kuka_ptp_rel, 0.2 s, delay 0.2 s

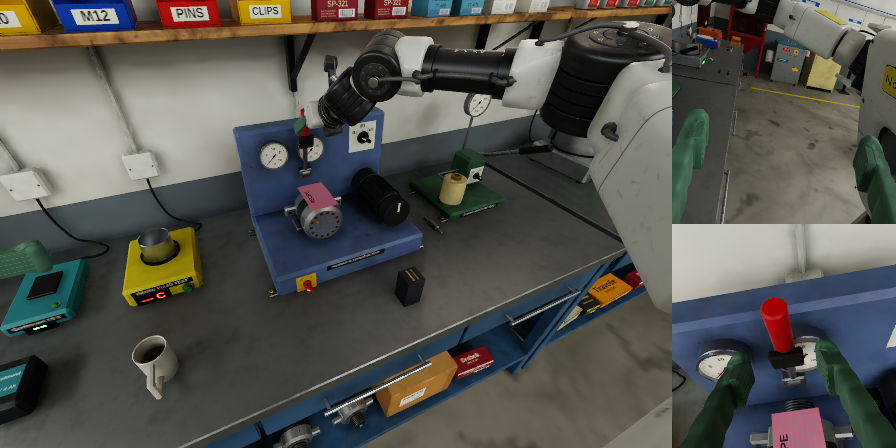R joints 121 34 -105 79 -42 -28 -52, 854 -281 307, 86 0 -50, 0 -100 0, 55. L joints 54 53 -10 125 -56 45 -100, 377 158 391, -17 -98 -9, -98 16 8, 124. Torso joints 549. Camera 140 -35 589, 72 -31 -62, -40 -92 0

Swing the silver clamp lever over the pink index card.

R: PTP_REL {A1 -0.74, A2 -2.45, A3 0.05, A4 -5.83, A5 1.26, A6 2.56, A7 -2.29}
R: GRIP(45.6)
L: PTP_REL {A1 -0.01, A2 -0.02, A3 0.05, A4 0.14, A5 0.04, A6 -0.08, A7 0.12}
